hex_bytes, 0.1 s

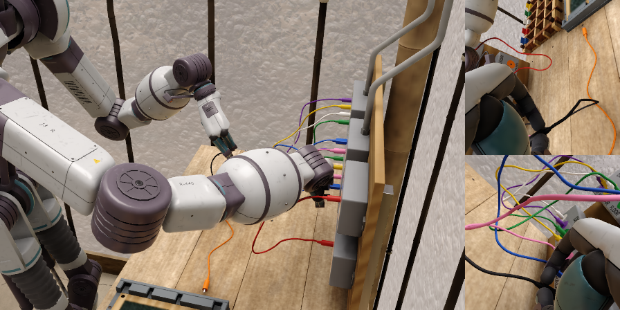R 249 764 1024, 28 95 14, 28 -22 94, 0, tips 25 44 133, 27 71 135, 9 56 79. L -7 686 1129, 39 91 13, -28 -2 96, 0, tips 24 -43 133, 27 -70 135, 9 -56 78. Base. Camera 872, 0 52 85, 100 0 0

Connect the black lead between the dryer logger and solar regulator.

7E17FA7FE7EF82180BFFF800800800800800800800800800800800800800800800FFF800800800800800800800800800800800800
